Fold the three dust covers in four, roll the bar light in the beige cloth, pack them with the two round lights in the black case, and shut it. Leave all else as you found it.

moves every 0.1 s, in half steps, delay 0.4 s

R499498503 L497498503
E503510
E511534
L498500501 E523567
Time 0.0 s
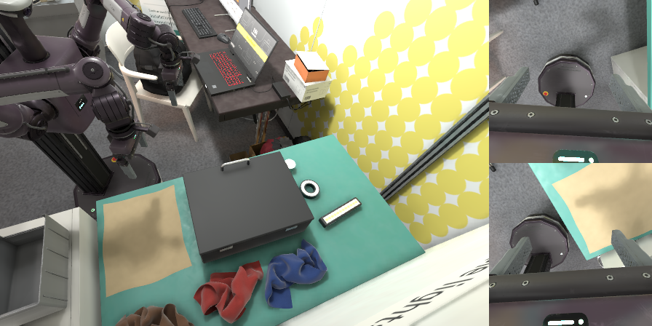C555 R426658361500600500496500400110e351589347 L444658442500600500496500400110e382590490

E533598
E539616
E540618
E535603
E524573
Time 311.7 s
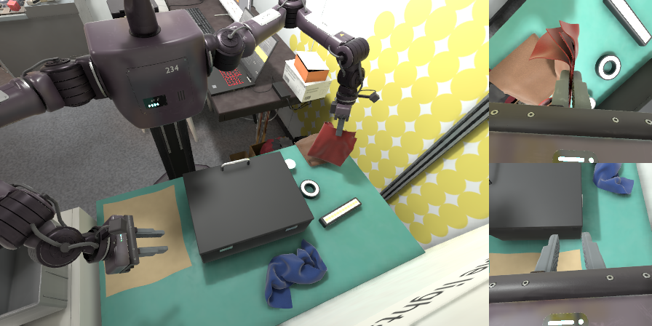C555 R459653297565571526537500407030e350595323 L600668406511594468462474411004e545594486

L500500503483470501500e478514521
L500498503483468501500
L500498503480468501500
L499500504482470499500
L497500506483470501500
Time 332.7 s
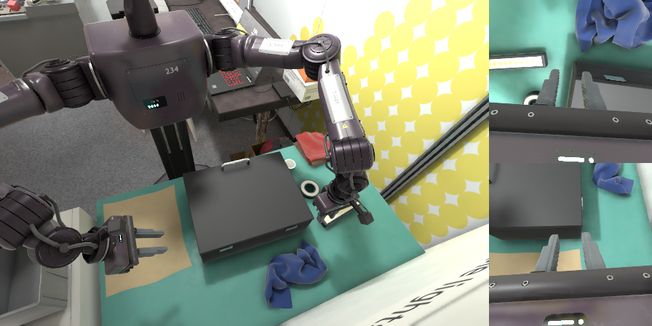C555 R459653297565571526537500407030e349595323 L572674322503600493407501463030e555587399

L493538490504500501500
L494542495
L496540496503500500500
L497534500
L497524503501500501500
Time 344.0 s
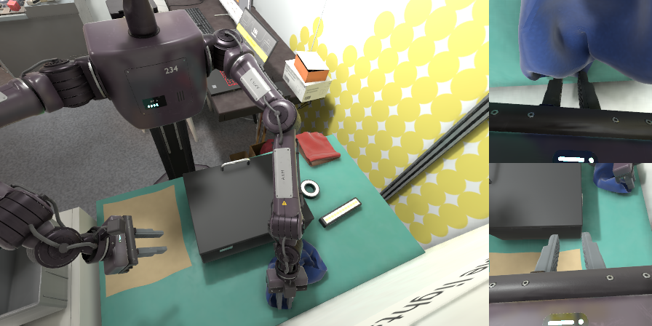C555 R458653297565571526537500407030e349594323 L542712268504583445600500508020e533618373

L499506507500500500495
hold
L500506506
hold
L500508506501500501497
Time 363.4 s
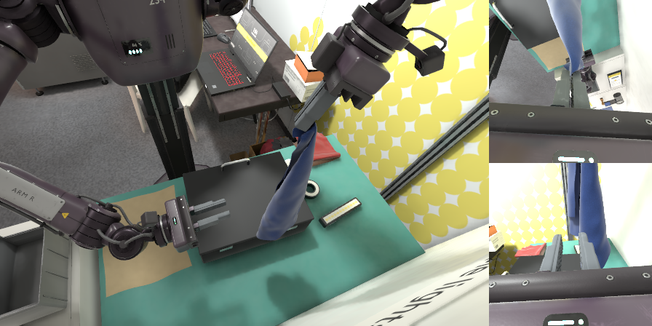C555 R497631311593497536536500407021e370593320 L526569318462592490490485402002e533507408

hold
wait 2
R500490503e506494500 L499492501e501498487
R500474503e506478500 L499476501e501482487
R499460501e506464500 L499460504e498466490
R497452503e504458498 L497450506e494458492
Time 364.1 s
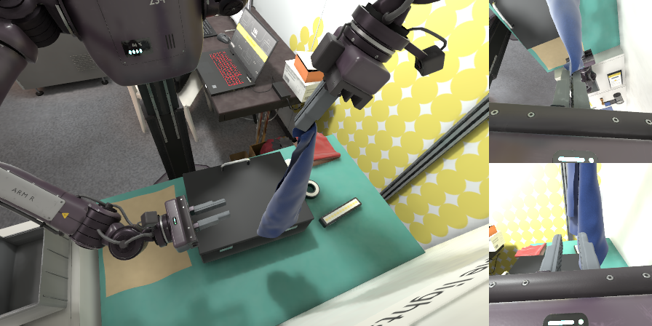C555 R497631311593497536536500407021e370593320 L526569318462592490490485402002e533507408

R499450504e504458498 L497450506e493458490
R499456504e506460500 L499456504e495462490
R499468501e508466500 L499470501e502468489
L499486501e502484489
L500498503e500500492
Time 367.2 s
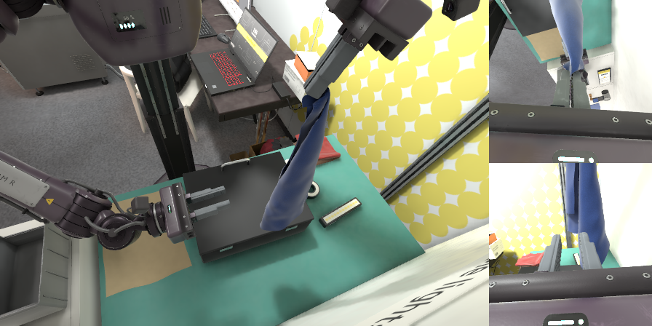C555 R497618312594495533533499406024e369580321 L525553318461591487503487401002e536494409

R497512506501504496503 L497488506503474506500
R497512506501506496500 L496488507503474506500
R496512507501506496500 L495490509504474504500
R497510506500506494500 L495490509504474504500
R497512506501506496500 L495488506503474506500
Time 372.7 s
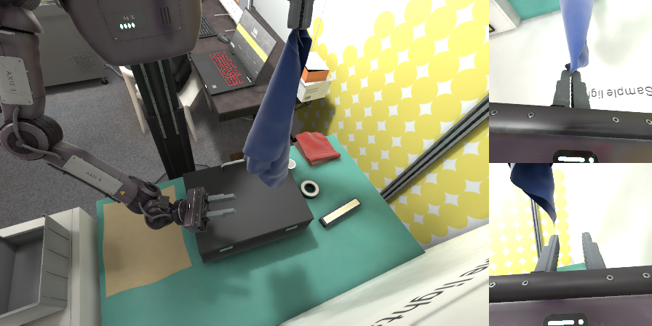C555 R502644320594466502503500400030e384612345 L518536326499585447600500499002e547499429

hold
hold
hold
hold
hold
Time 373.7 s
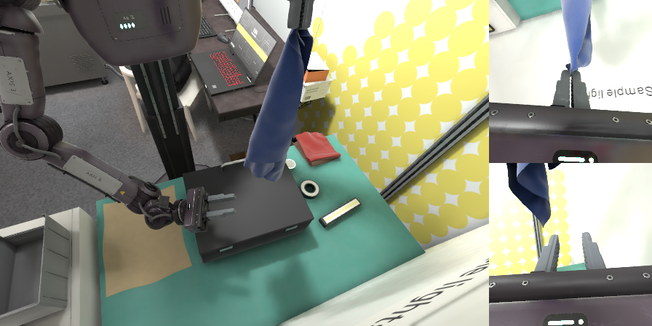C555 R502644320594466502503500400030e384612345 L518536326499585447600500499002e547499429

hold
hold
hold
hold
hold
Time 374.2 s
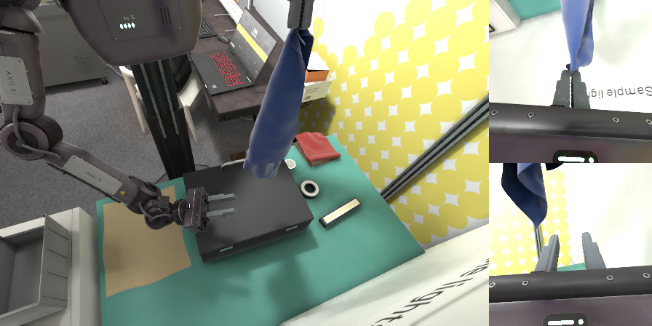C555 R502644320594466502503500400030e384612345 L518536326499585447600500499002e547499429

hold
R496496502 L497500503500494500500
R493494499499500501500 L497500503500488500500
R489492498499498504500 L497502503503482500500e484482493
R486492498 L499502501503478500500e476474497
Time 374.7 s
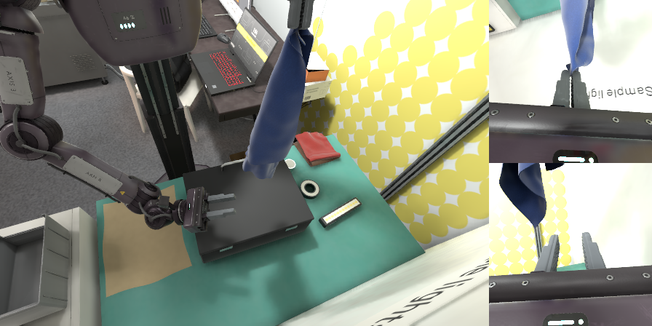C555 R502644320594466502503500400030e384612345 L518536326499585447600500499002e547499429

R487490496500498503500 L497502500503476500500
R487492496499496504500 L497504503501474501500
R489490498499496504500 L499504501501474501500e476480488
R489490498499498504500 L501504501503474500500e467472491
R490488499500498503500 L500502503503474500500
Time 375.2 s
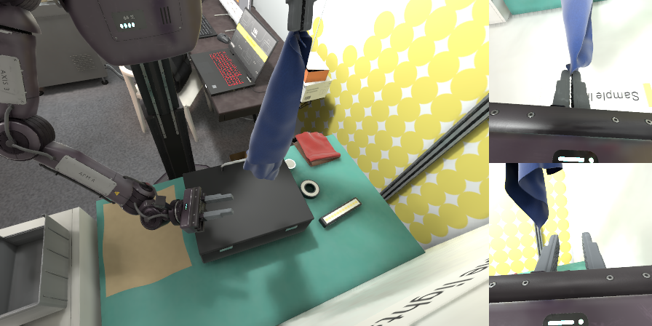C555 R500643319595469504504500400030e380609342 L519537326508586449599501516002e543495428

R489490500502498504500 L499504504503474500500
R490492499500498506500 L499506504503474500500e471482484
R490490496499496504500 L500504503501476501500e464478491
R491488497e494484483 L500502503501476501500
R492490500500498503500e495484485 L500504503503474500500
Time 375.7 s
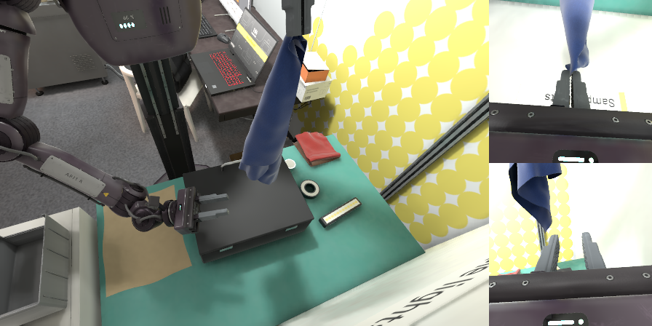C555 R497640318596472506506500400030e377606339 L519538326518587454592501538002e538490426

R493490499499498504500e493484488 L500506503503474500500e468484478
R494490500499496504500 L502506504501474501500e464482486
R494488500499496504500 L500504506501474501500
R493488502500498506500 L500504506501476501500
R496488502500498506500 L500506503501476501500e468490478
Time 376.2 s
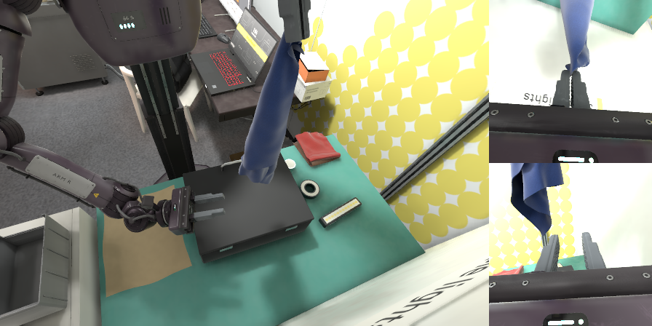C555 R495638317597476508508500400030e373602335 L519540326528588462580500560002e530486422

R496490502499498504500 L500506503503474503500e460486481
R496490502499496504500 L499504504501474501500
R496488502499496504500 L500506506500474503500e470494480
R497488500499498504500 L502506504500476503500e466494484
R499488501500498506500 L502506504500476503500
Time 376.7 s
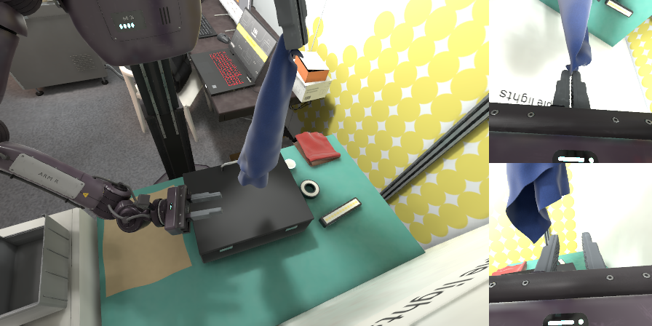C555 R494635316598481511511500401030e370597332 L519542326535589471564500577002e522482418

R496488502499498507500 L500506506500474503500
R496488502497498506500 L500506503500474503500e471498475
R499488501499496504500 L500506503501474501500e463496479
R497488503499496504500 L499506504501476501500
R497488503500498506500 L499508504500476503500e472504477
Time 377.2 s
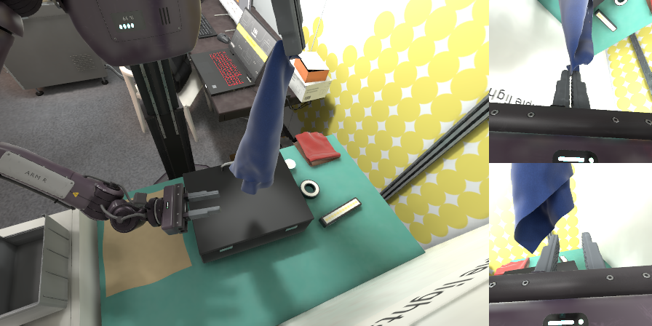C555 R492633316598485513514500401030e367593330 L519544327538590481543501590002e513480414

R499488501500498506500 L502508504502474504500e467502477
R499488501497496506500 L502506504500474503500e472504474
R500486503497496506500 L502508504500476503500e474506475
R500488503500498506500 L502510504500476503500e471508475
R500488503499498504500 L502508504500476503500e474510473
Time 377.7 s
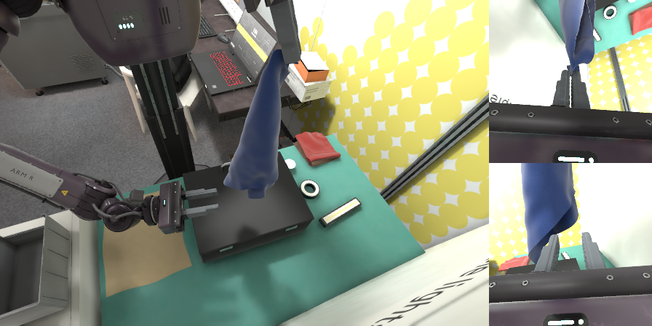C555 R492630316598490516516500401030e364589327 L519546326540591491519501598002e506480409

R499490504499498504500 L502506504500480503500e481510474
R500492503 L500504506501486501500
R502494504 L500500506500492500500
hold
hold
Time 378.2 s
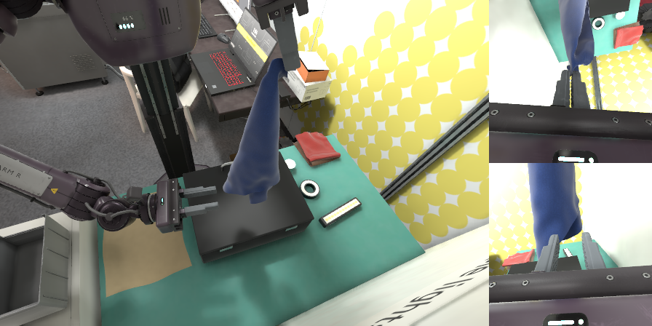C555 R491627316598495519519500402030e362584325 L519548326538592501496500600002e498481404

hold
hold
hold
L504500504
L506500505
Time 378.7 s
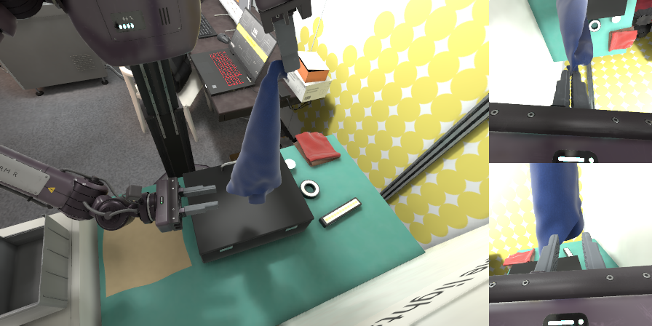C555 R491626316598496519519500402030e362583325 L519549326538592503491500600002e497481402

hold
hold
L502500504
hold
hold
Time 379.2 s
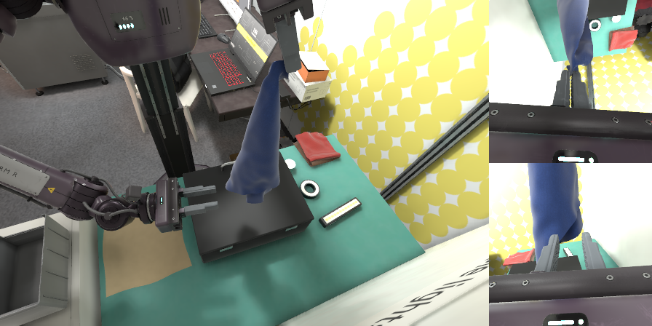C555 R491626315598496519519500402030e362583325 L520549326538592503491500600002e497481402

hold
hold
hold
hold
hold
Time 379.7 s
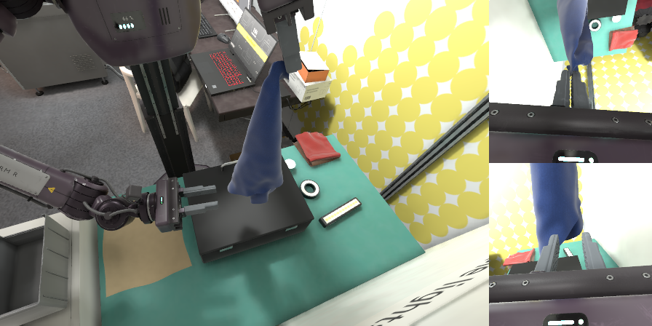C555 R491626316598496519519500402030e362583325 L520549326538592503491500600002e497481402

hold
hold
hold
hold
hold
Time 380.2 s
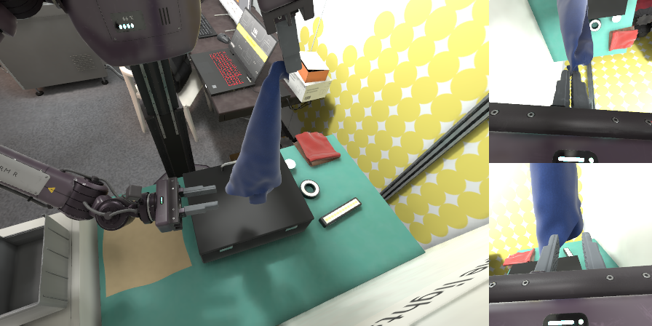C555 R491626316598496519519500402030e362583325 L520549326538592503491500600002e497481402

hold
hold
hold
hold
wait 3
R496498513499506501500
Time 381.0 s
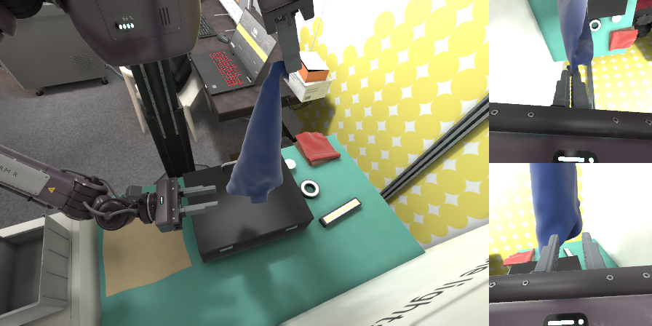C555 R491626316598496519519500402030e362583325 L520549326538592503491500600002e497481402

R492498526499512501500
R489498539500520500500 L500498506
R487496549500528500500
R489496550500530500500
R492496547500530500497
R496496543500530500497
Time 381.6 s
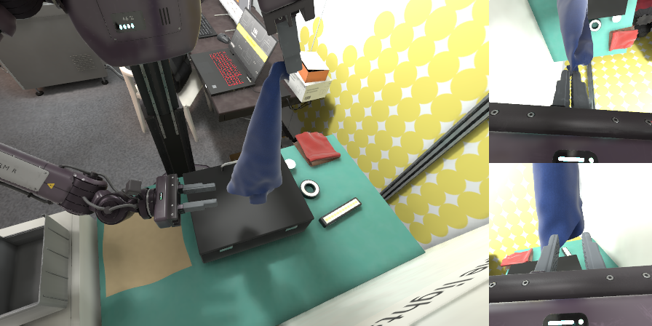C555 R490626318599497514514499401030e359583326 L520549326538593503491500600002e497481402

R498496540500528500500
R500496535499528499500
R501498534499530499497e523544525
R507498534500530500500
R514496532500530500500
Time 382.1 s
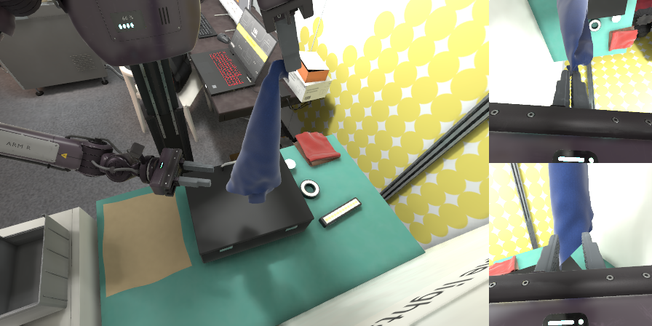C555 R487625330599497487487500401030e354589333 L520549327538592503491500600002e497482402

R524496533500530500500
R532498536500530500500
R538498536500530500500
R541496535500530500500
R539496528500530500500
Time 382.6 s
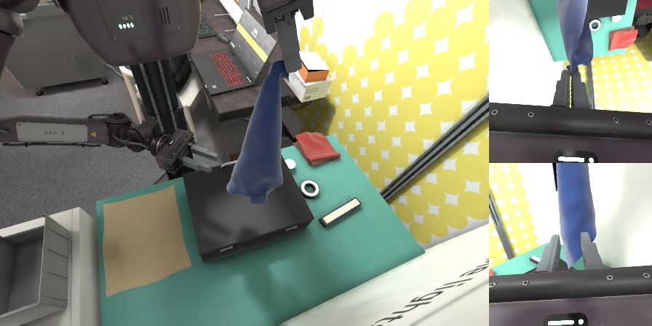C555 R488625339591497460460499409027e360602342 L520549326538592503491500600002e497481402

R535498522500528500500e568540588
R532498513500522500500e549528585
R527498506500516500500e540516568
R527498498500512500500e536508555
R527498489500512500500e537506548
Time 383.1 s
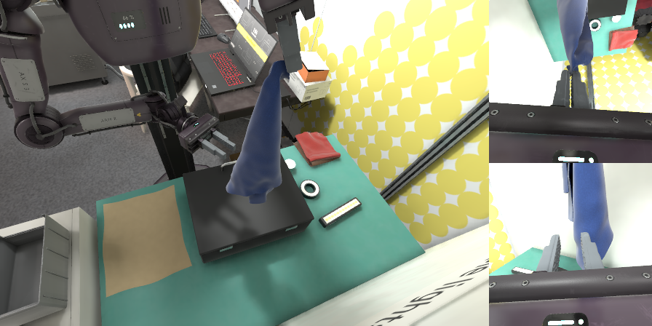C555 R499624347576497435435500424027e380619360 L520549327538593503491500600002e497481402

R528498482500512500500e542502534
R526498478500512500500
R521498481500510500500
R512498484500506500500
R504498493500504500500
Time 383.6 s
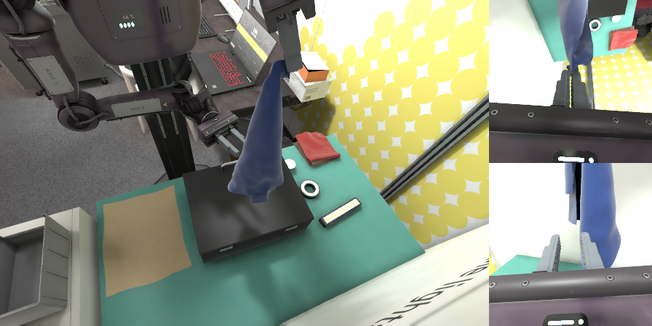C555 R507624347565497424424499435027e392623380 L520549327538593503491500600002e497481401

hold
hold
hold
R499498501
hold
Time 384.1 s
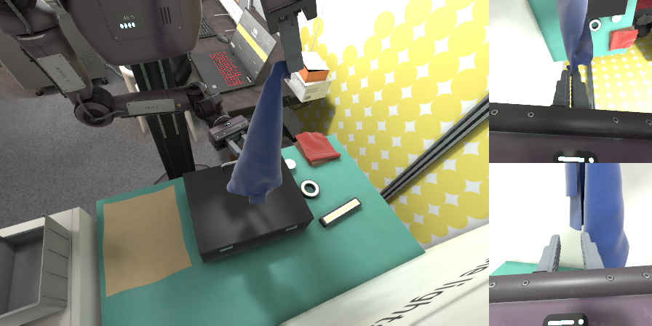C555 R513624342558497419419499442027e401623383 L520549327538593503491500600002e497481402

R499498499
hold
hold
hold
hold
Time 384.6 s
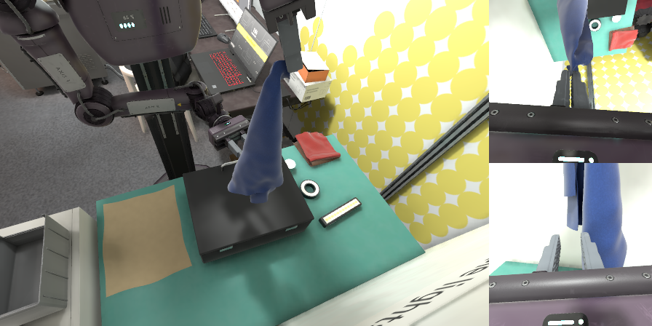C555 R512624342558497419418499442027e401623383 L520549327538593503491500600002e497481402

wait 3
R501500499
R506498497
R507498496
R508498494500500497500
R508498491
R507498490
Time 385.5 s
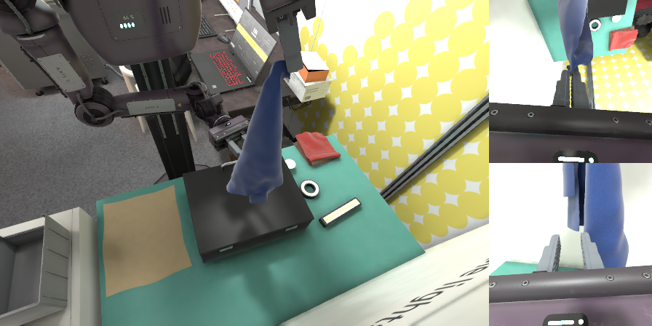C555 R513624342558497419419499442027e401623383 L520549327538593503491500600002e497481402

R504498490
R501498490
R500498489
R497498486
R497498486
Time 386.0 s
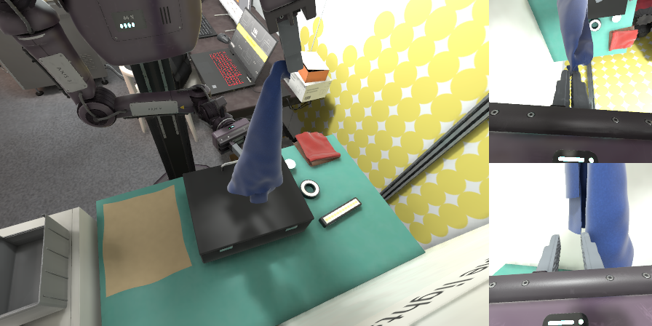C555 R515624339558496419418500442027e403623382 L520549327538593503491500600002e497481402

R498498487
R500498489
R501498490
R502498489
R504498490
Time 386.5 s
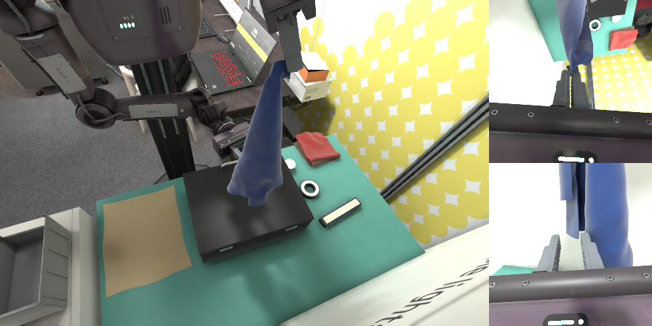C555 R516624335558496419418500442027e403622380 L520549327538593503491500600002e497481402

R504498490
R505498489
R507498490
R507500490
R508500491
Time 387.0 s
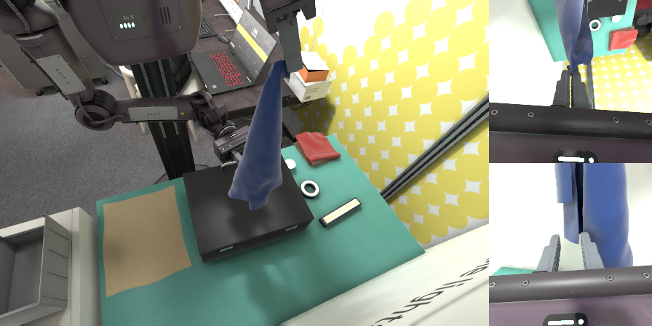C555 R517624332558496419418500442027e404622379 L520549327538593503491500600002e497481402

R508498491
R505498494
R504498496
hold
hold
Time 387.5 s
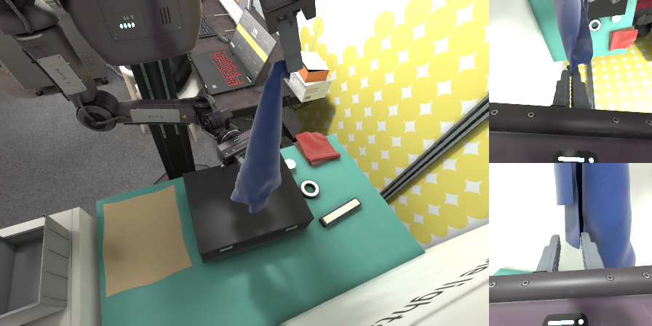C555 R519624328558496419418500442027e406622378 L520549327538593503491500600002e497481402

hold
hold
hold
R497500503
Re503498491
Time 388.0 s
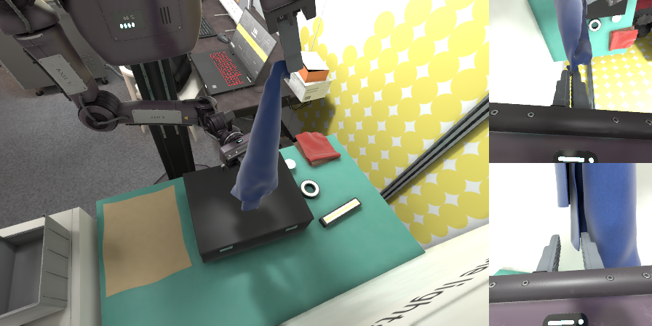C555 R521624327558496419418500442027e407621377 L520549327538593503491500600002e497481402

hold
hold
hold
hold
hold
